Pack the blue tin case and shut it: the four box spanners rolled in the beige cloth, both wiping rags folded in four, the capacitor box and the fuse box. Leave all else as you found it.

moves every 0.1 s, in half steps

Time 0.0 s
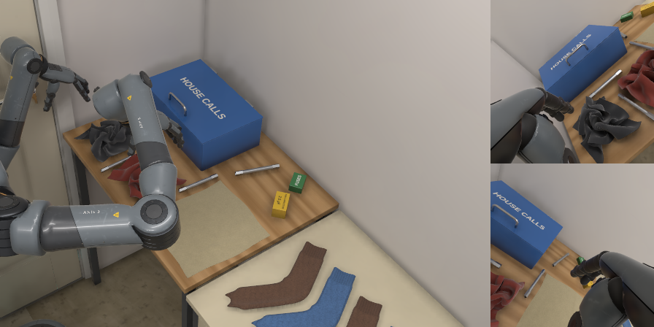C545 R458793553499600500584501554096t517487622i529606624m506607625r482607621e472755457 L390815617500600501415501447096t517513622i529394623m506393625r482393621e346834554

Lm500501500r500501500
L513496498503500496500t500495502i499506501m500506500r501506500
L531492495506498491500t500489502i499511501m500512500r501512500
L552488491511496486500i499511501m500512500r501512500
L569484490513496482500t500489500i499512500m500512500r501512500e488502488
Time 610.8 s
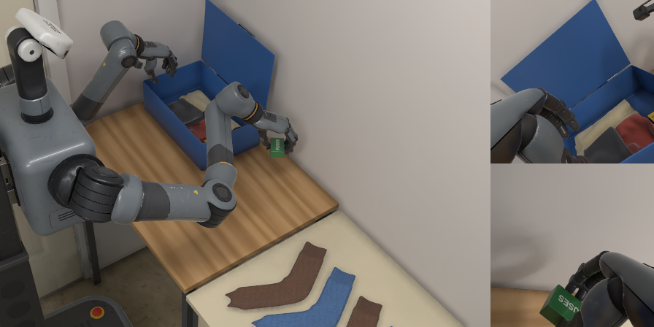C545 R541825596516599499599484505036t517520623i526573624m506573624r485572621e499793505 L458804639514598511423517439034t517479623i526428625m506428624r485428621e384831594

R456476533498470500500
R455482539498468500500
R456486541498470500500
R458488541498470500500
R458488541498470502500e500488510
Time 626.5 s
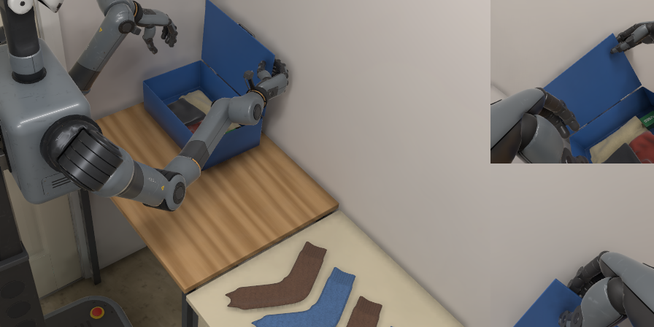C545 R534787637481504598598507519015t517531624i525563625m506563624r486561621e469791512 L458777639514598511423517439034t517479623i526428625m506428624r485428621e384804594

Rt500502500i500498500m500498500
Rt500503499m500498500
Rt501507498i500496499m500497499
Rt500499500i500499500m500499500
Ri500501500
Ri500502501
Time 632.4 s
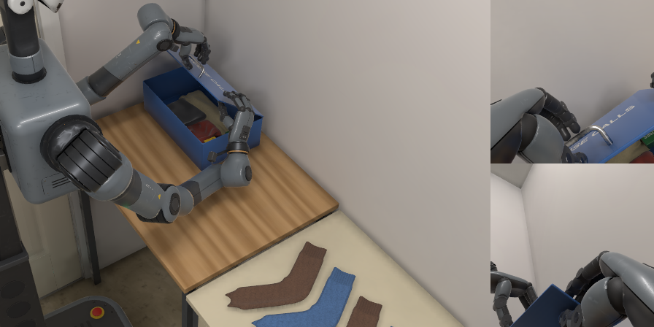C545 R504803614450486586561425524012t517532624i525561625m506560624r486561621e467795506 L482794644512599509420515441027t517475623i525432625m506432625r485431621e391802595

Lt500495500i499506500m500505500r500505500
Li499506500m500505500r500505500
Lt500496500i499506500m500506500r500505500
Lt500496500i499506500m500506500r500505500
Li499506500m500506500r500506500
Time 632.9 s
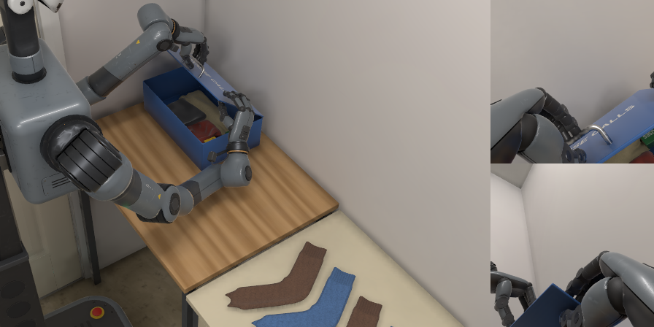C545 R504803614450486586561425524012t517533624i525561625m506560624r486561621e467795506 L482794644512599509420515441014t517469623i525439625m506439625r486438621e391802595

Lt500496500i500502499m500501499r501506500
Lt500496500r500501500
Lt500496500
Rt501504499 Lt500496500r500499499
Lt500496500
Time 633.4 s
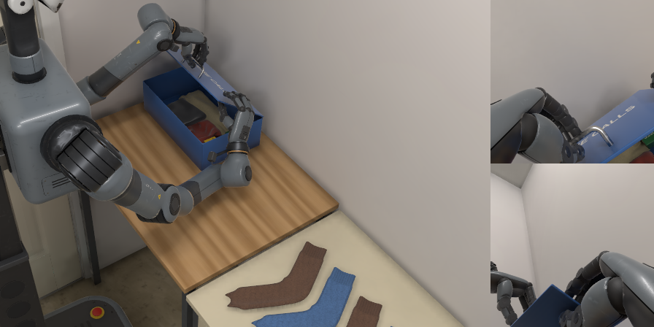C545 R504803614450486586561425524012t517532624i525561625m506560624r486561621e467795506 L482794644512599509420515441007t517464623i525441625m506440624r486439622e391802595

Lt499496500
Rt500504499 Lt500496500
Rt500505499 Lt500495498i500504499m500501500r500502499
Lt502489496i499508498m500504499
Lt502484493i499511496m500506498r500503499
hold
Lt502484494i499511496
Lt502485494m500505498r500503499
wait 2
Rt500498500i500505500m500506500r500505500
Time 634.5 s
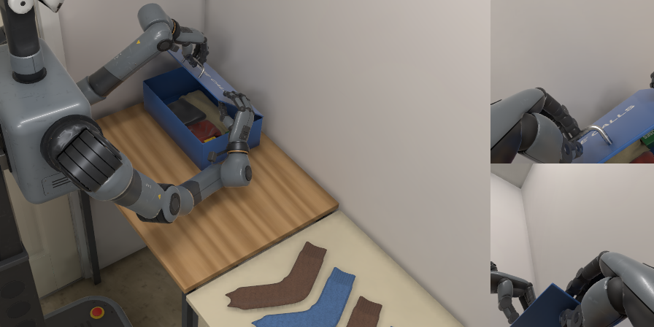C545 R504803614450486586561425524011t517533623i525561625m506560624r486561621e467795506 L482794644512599509420515441002t517459623i525442624m506440624r486439621e391802595

Rt500494500i501507500m500508500r499507500
Rt500493500
Rt500493499
Rt500496500
Rt500499500
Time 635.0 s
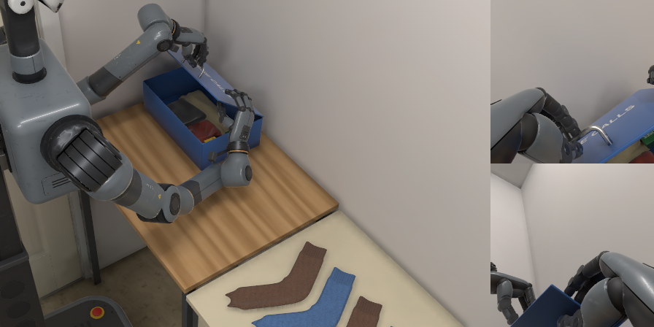C545 R504803614450486586561425523026t517525623i525568625m506568624r486568621e467795506 L482794644512599509420515441002t517460623i524442624m506441624r486440621e391802595

hold
hold
R506500491
R512500480
R519500471500500498500
R524500466
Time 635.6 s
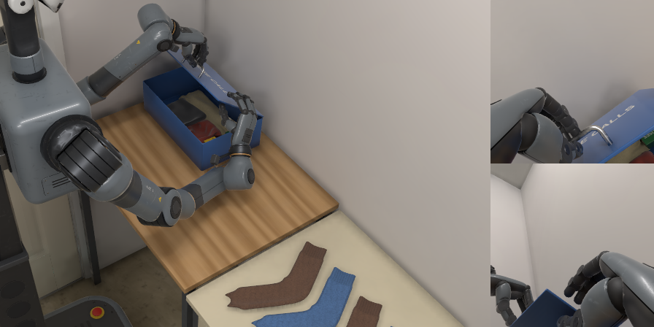C545 R506803610450487586561424524026t517526623i525568625m506568624r486568621e468796503 L482794644512599509420515441002t517460623i524442624m506441624r486440621e391802595

R525500464
R525500462
R525498462
R525498464
R521500471
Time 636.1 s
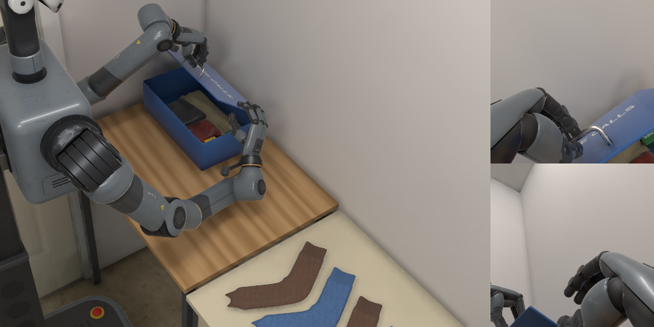C545 R513803600450487586561424524026t517526623i525568625m506568624r486568621e471797496 L482794644512599509420515441002t517460623i524442624m506441624r486440621e391802595

R514500478
R506498489
Lt503484494m500505498
R500500500
hold
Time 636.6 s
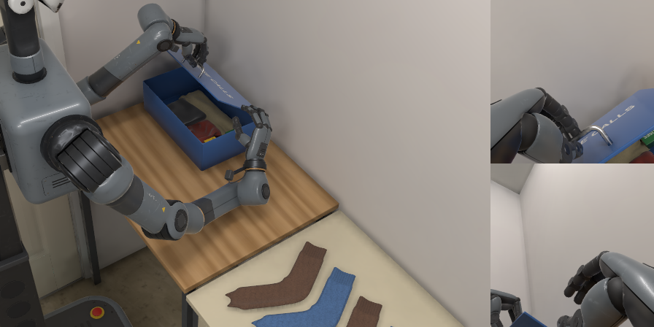C545 R516803598450487586561424523026t517526623i525568625m506568624r486568621e472797495 L482794644512599509420515441002t517460623i524442624m506441624r486440621e391802595

hold
R499498492496498499500 L494502497
R499500482492498501500 L491506494500500498500
R499500471486498500500 L488510490503500496500e475508493
R498498467484496499500 L484514489503500496500e462508497
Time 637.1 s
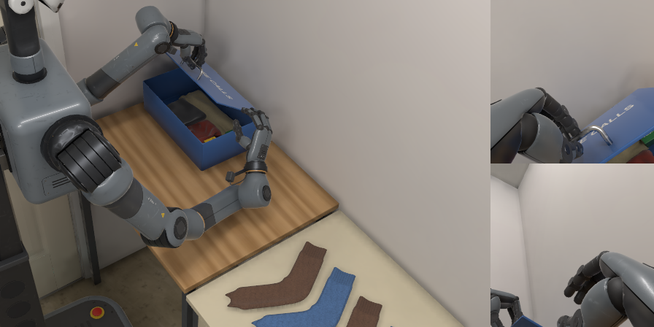C545 R516804595449491586561425528026t517526623i525568625m506568624r486568621e472799488 L481795644513599509420516441002t517460623i524442624m506441624r486440621e388803594

R498500463482496499500 L482518489503498496500e460508497
R498500463482496501500 L484518487503498494500e460506495
R500500464484496501500 L484516489503500494500
R500500465484496499500 L484516489503500496500
R500500465482496499500 L486518489503500496500
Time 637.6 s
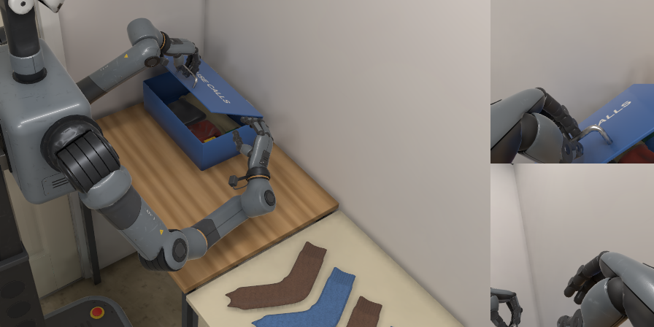C545 R516804585446507584559432544026t517526623i525568625m506568624r486568621e473799473 L477801641517598512421521442002t517460623i524442624m506441624r486440621e378805592

R500500464482496501500 L486520489503500496500
R498498463482496501500 L486518489503500494500
R498500465482496499500 L486518489503500494500
R500500465484494499500 L486520489503500496500
R500500465484494501500 L486520489505498497500
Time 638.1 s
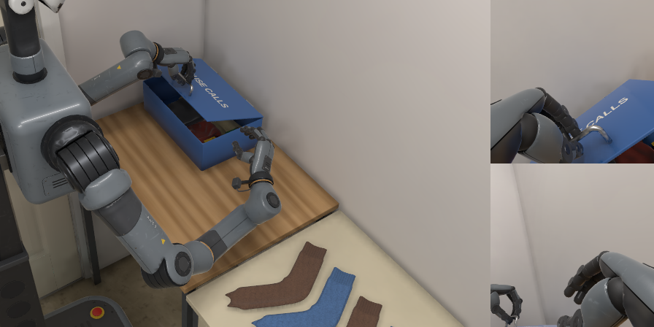C545 R516805575442521579557441557026t517526623i525568625m506568624r486568621e476794459 L474807638521597515422526443002t517460623i524442624m506441624r486440621e370807586

R500500464482496501500 L488520490503498496500
R498498463482496499500 L487520492503500496500
R498498465482496499500 L487522492503500496500
R500498465482496499500 L487522492503500496500
R500500465484496499500 L487522492503500496500
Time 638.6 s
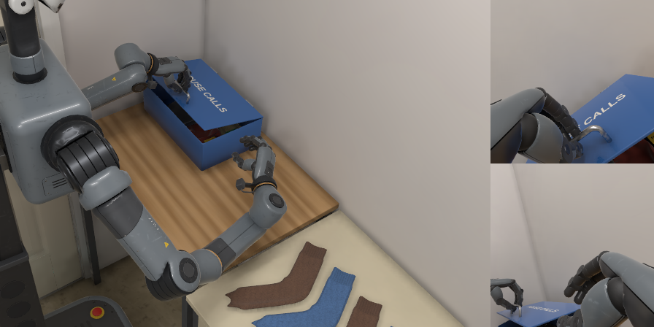C545 R516806566439535572554452569026t517526623i525568625m506568624r486568621e481786447 L472813636525595518423531443002t517460623i524442624m506441624r486440621e364807580

R498500465484496499500 L487522492503500496500
R498500465482496499500 L489524492503500494500
R498498465482496501500 L489522494503498494500
R499498471486496501500 L491518494503498496500t503484494r500501500
R500498478490496500500 L493514495
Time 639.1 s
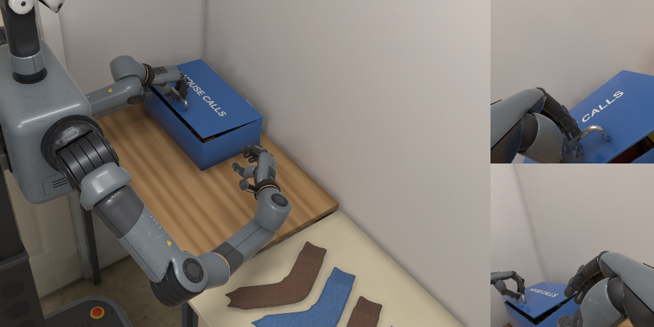C545 R516806557437545563552464578026t517526623i525568625m506568624r486568621e484777439 L470820635529593521425536444002t517460623i524442624m506441624r486440621e360807575

R498500487494498499500 L492508497
L494502497500500500500
hold
hold
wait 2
R496496497
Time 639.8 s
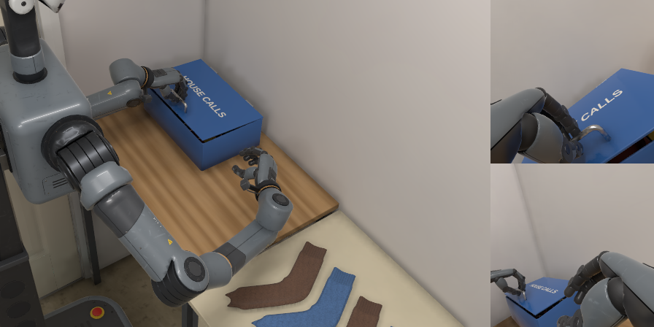C545 R516807555436547561551466579026t517526623i525568625m506568624r486568621e485775438 L470821635529593521425536444002t517460623i524442624m506441624r486440621e359807574

hold
hold
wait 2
L494500497500500500500
L494504497
L494506497500500500500
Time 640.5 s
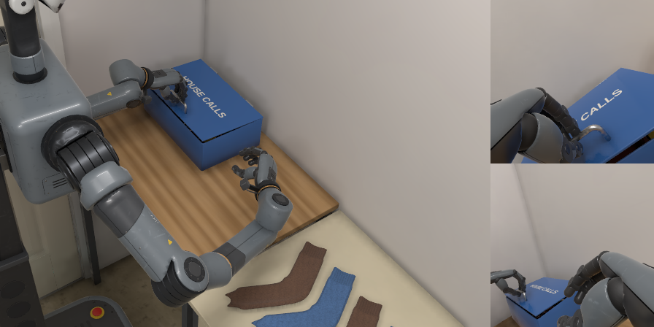C545 R516806555436547561551466579026t517526623i525568625m506568624r486568621e484775438 L470822635529593522425536445002t517460623i524442624m506441624r486440621e359807574

L494504497500500498500e489498504
L494504497e486496510
L494506497e489496506
R498498500 L494506497
L494504497502500500500
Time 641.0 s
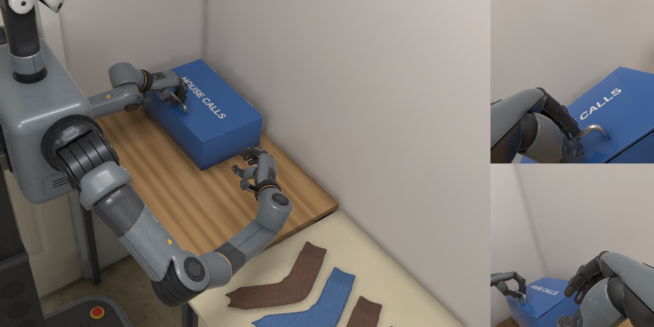C545 R516806555436547561551466579026t517526623i525568625m506568624r486568621e484775438 L470824635530593522425537445001t518460623i524442624m506441624r486440621e357806575

L494502497
hold
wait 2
Lt501492497i500505498m500503499r500501500
Lt500501500i500501500m500501500r500501500
Li500499500m500499500r500499500
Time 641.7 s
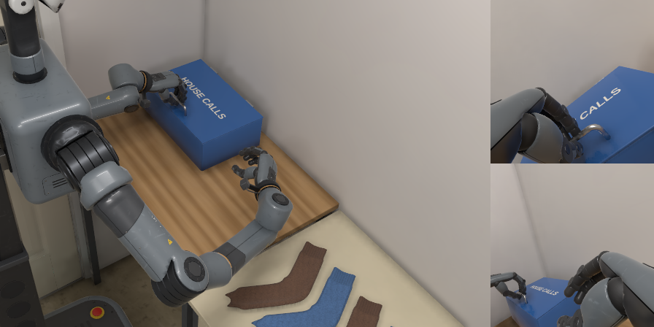C545 R516806555436547561551466579026t517526623i525568625m506568624r486568621e484775438 L469824635530593523425538445003t517460623i525441625m506441624r486439621e356806574

Lt500502500i500499500m500498500r500498500
Lt500502500i500498500r500497500
Lt500503500i500498499m500498499r500497500
Lt500511500i501492499m500492499r499492500
Lt500513500i501488499m500490499r499491500
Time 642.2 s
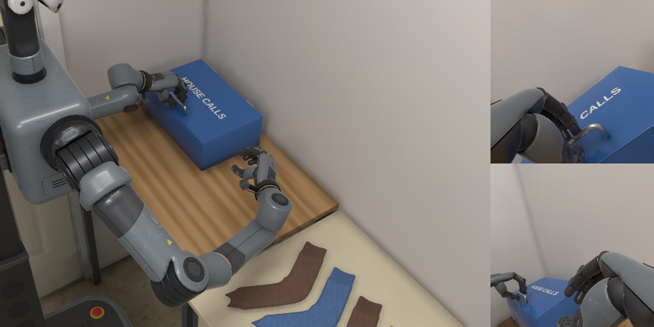C545 R515806555436547561551466579026t517526623i525568625m506568624r486568621e484775438 L469824635530593523425538445017t517467623i525435624m506434624r486432621e356806574

Li501491500m500490500r499494500
Li500497500m500497500r500499500
Li500502501m500501501
hold
hold
L502500500t500501500m500501500
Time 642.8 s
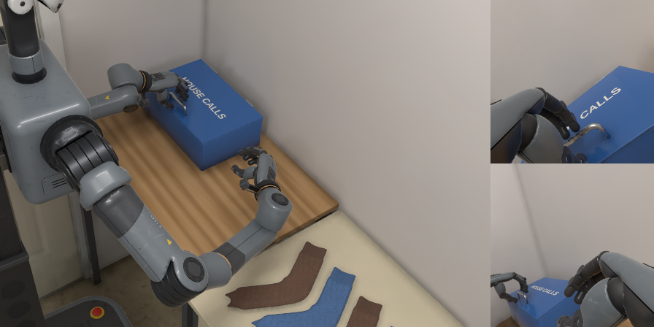C545 R515806555436547561551466579026t517526623i525568625m506568624r486568621e484775438 L469824635530593523425538445030t517476623i526430625m506429625r485430621e356806574

hold
L502500502
hold
hold
hold
hold
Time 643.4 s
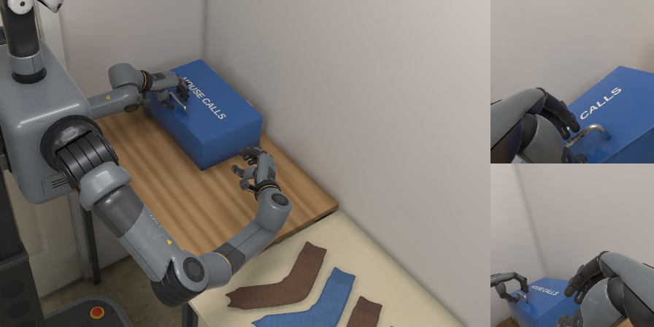C545 R515806555437547561551466579026t517526623i525568625m506568624r486568621e484775438 L469824635530593523425538445030t517476623i526430625m506430625r485430621e357806574

Rt500494500i501506499m500505500r500505500 L498490498t500506500i501494500m500494500r499495500
Rt500489500i501511500m500511500r499510500 L498478498t500511500i501489500m500489500r499489500
Rt500484500i501516500m500515500r499511500 L496466497t500514500i501486500m500486500r499489500
Rt500487500m500512500r499512500 L496456497500500498500r499490500
L495454495
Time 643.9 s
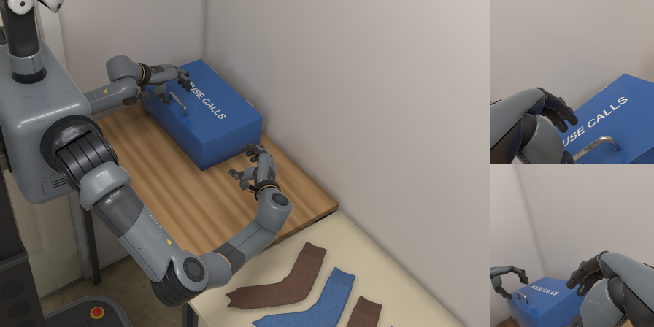C545 R515806555437547561551466579057t517510623i527583625m506583625r484582621e484775438 L468816634531592523426538445057t517490623i527416625m506416625r484417621e357806576

L495456495
Rr500502500 L497456493
L499458492
L501464492500500502500
L501472494
